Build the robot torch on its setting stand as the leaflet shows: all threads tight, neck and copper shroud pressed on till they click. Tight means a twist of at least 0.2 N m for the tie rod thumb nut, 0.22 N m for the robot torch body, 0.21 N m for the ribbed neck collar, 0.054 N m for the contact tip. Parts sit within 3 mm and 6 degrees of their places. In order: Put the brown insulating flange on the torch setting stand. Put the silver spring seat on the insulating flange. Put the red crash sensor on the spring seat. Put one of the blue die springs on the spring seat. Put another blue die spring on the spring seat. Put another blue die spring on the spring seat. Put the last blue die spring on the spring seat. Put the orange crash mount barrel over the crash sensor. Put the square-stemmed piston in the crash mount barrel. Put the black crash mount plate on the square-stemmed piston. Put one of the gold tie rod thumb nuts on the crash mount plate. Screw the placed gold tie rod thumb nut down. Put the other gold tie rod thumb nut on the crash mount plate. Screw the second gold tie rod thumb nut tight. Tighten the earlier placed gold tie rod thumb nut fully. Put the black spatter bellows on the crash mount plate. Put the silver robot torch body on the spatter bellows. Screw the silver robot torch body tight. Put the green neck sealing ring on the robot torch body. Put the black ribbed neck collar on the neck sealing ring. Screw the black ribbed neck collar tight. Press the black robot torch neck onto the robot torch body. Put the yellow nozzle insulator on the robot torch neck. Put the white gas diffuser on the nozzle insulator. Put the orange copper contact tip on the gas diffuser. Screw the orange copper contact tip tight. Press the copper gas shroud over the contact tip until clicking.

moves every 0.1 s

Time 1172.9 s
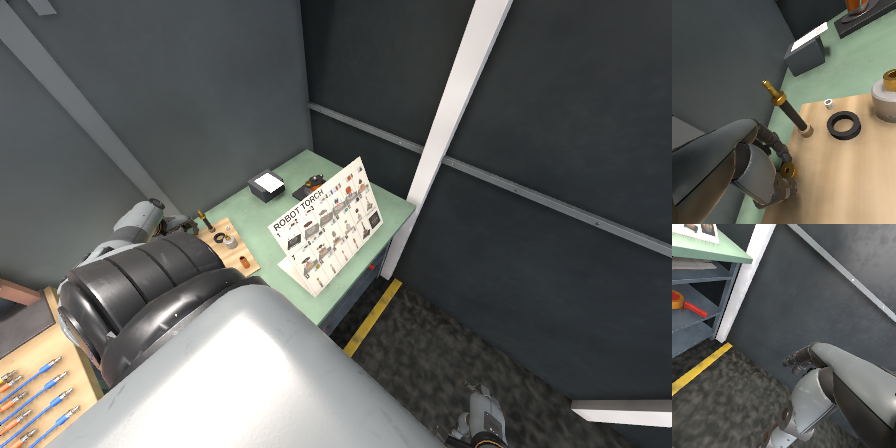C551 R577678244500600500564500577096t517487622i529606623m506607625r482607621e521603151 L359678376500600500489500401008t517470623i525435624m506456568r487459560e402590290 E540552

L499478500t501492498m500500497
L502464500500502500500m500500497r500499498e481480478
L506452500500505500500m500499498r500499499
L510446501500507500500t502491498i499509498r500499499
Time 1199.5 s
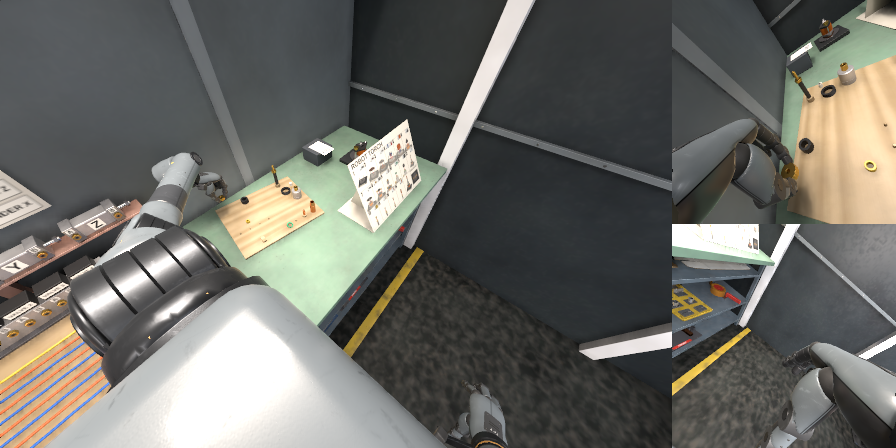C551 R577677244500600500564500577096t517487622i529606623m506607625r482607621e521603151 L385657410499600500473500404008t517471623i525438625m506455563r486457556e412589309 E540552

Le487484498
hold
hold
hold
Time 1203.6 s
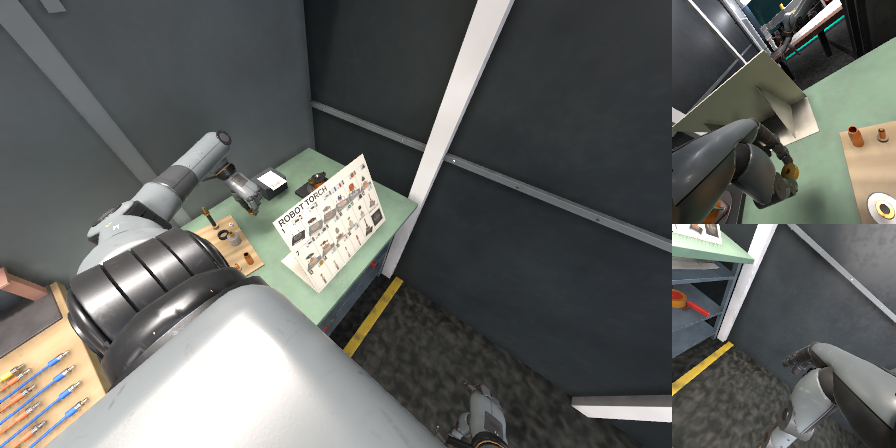C551 R577677244500600500564500577096t517487622i529606623m506607625r482607621e521603151 L426647383501600501407501538008t517471623i525438625m506455563r486457556e408582310 E540552

B572500501
B571500500
B570500500
B568500500
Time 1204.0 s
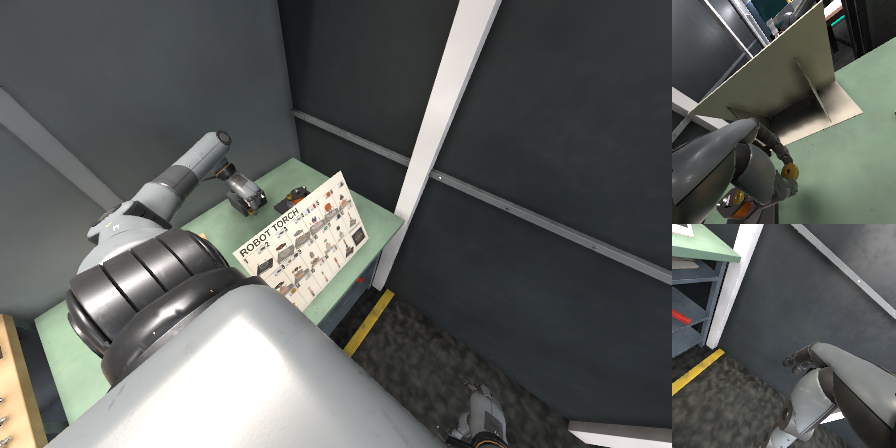C551 R577677244500600500564500577096t517487622i529606623m506607625r482607621e521603151 L426647383501600501407501538008t517471623i525438625m506455563r486457556e408582310 E540552

B565500501
B562500501
B558500500
B554500500
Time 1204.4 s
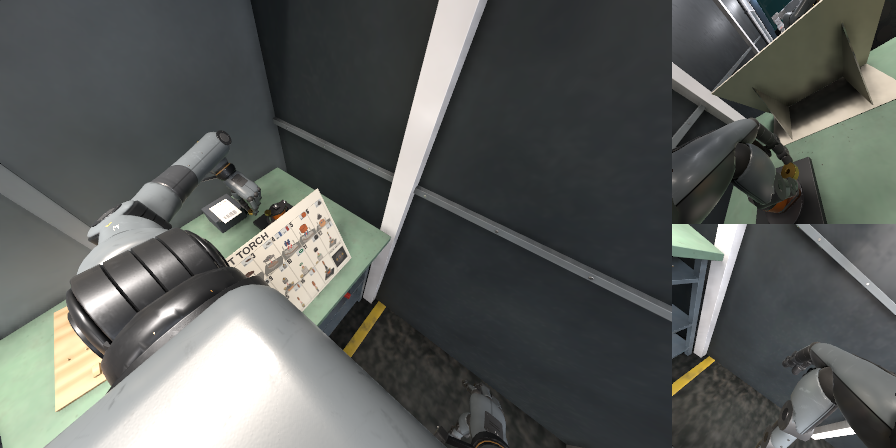C551 R577677244500600500564500577096t517487622i529606623m506607625r482607621e521603150 L426647383501600501407500538008t517471623i525438625m506455563r486457556e408582309 E540552

B550500500
B545500500
B540500500
B534500500
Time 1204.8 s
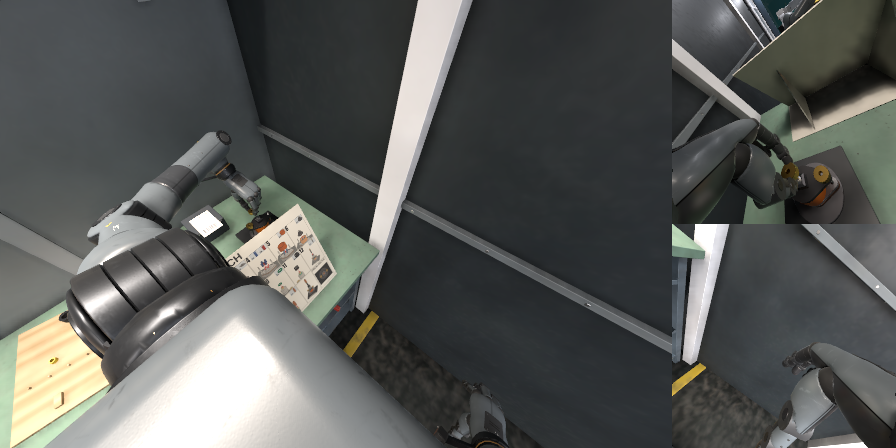C551 R577677244500600500564500577096t517487622i529606623m506607625r482607621e521603150 L426647383501600501407500538008t517471623i525438625m506455563r486457556e408582309 E540552

B529500500
B523500500
B516500500
B509500500
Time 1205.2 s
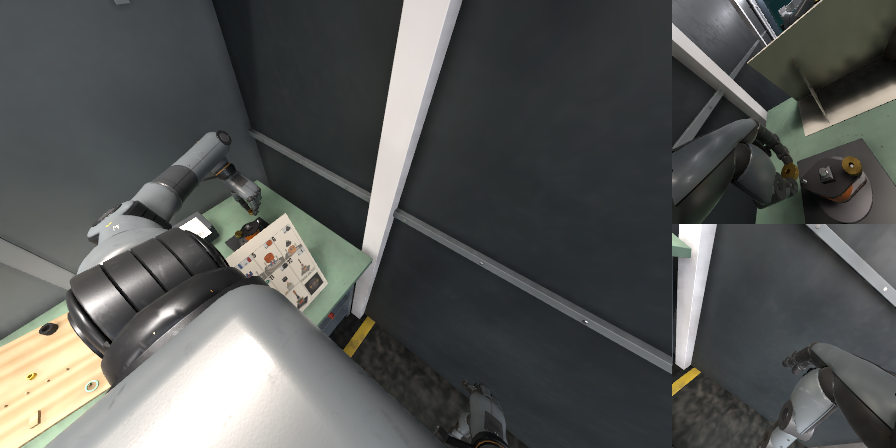C551 R577677244500600500564500577096t517487622i529606623m506607625r482607621e521603150 L426648383501600501407500538008t517471623i525438625m506455563r486457556e407582309 E540552

hold
hold
hold
hold
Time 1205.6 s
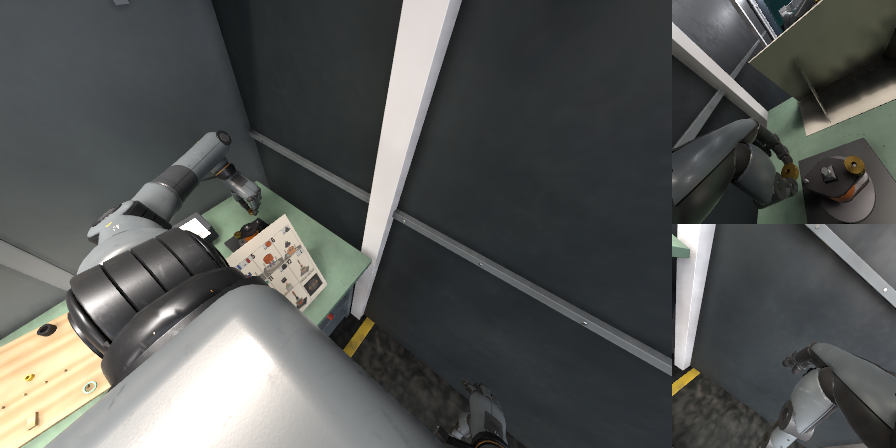C551 R577677244500600500564500577096t517487622i529606623m506607625r482607621e521603151 L426647383501600501407501538008t517471623i525438625m506455563r486457556e408582310 E540552

hold
hold
hold
hold
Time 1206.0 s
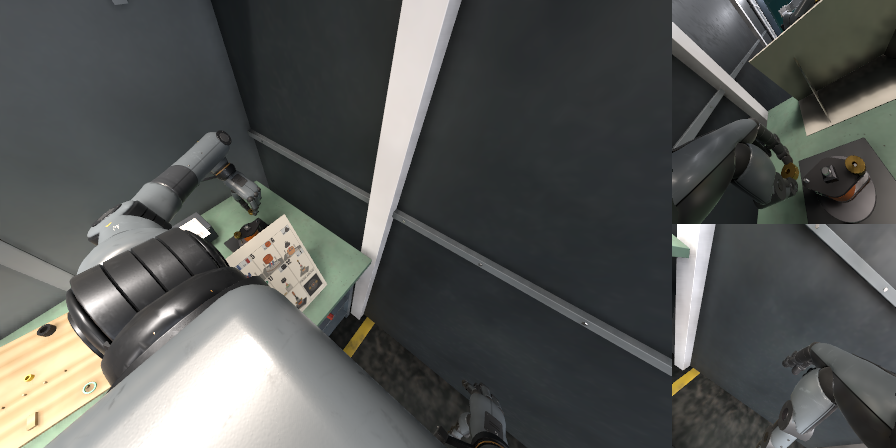C551 R577677244500600500564500577096t517487622i529606623m506607625r482607621e521603151 L426647383501600501407501538008t517471623i525438625m506455563r486457556e408582310 E540552

L501508500
L503517501
L503519501
L502514501
